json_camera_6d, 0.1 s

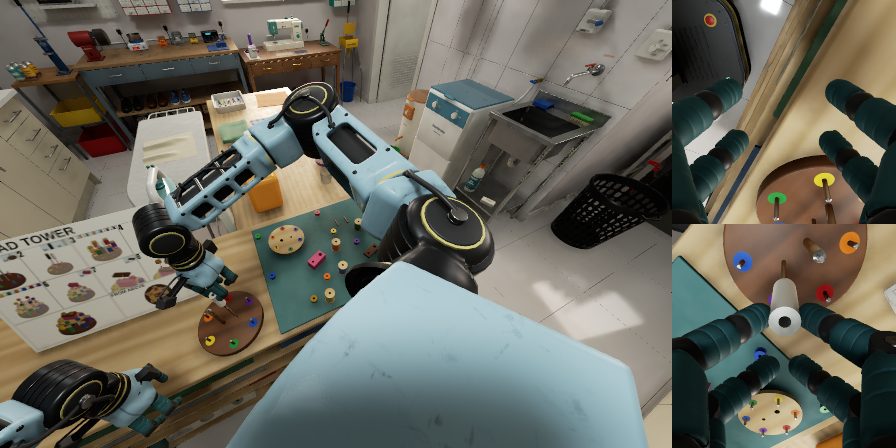R -277 150 527, 0 63 77, -97 -20 16, 13, tips 19 -14 131, 19 15 131, -19 11 130, -19 -11 130. L -375 371 478, 0 64 77, -78 -48 40, 48, tips 19 32 131, 19 -32 131, -19 -32 131, -19 32 131. Base. Head -60 50. Camera 683, 0 -63 -77
{"right": {"position": [-0.277, 0.150, 0.527], "rotation": [-0.258, 0.746, -0.614, -0.966, -0.202, 0.160], "gripper": 0.013, "thumb": [0.019, -0.014, 0.131], "index": [0.019, 0.015, 0.131], "middle": [-0.019, 0.011, 0.130], "ring": [-0.019, -0.011, 0.130]}, "left": {"position": [-0.375, 0.371, 0.478], "rotation": [-0.625, 0.603, -0.495, -0.781, -0.481, 0.399], "gripper": 0.048, "thumb": [0.019, 0.032, 0.131], "index": [0.019, -0.032, 0.131], "middle": [-0.019, -0.032, 0.131], "ring": [-0.019, 0.032, 0.131]}, "base": [0.000, 0.000, 0.000], "head": [-1.041, 0.881]}

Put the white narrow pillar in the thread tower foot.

{"right": {"position": [-0.277, 0.165, 0.546], "rotation": [-0.258, 0.746, -0.614, -0.966, -0.202, 0.159], "gripper": 0.000, "thumb": [0.019, -0.009, 0.130], "index": [0.019, 0.008, 0.128], "middle": [-0.019, 0.008, 0.129], "ring": [-0.019, -0.008, 0.129]}, "left": {"position": [-0.375, 0.371, 0.479], "rotation": [-0.625, 0.603, -0.496, -0.781, -0.481, 0.399], "gripper": 0.048, "thumb": [0.019, 0.032, 0.131], "index": [0.019, -0.032, 0.131], "middle": [-0.019, -0.032, 0.131], "ring": [-0.019, 0.032, 0.131]}, "base": [0.000, 0.000, 0.000], "head": [-1.040, 0.881]}
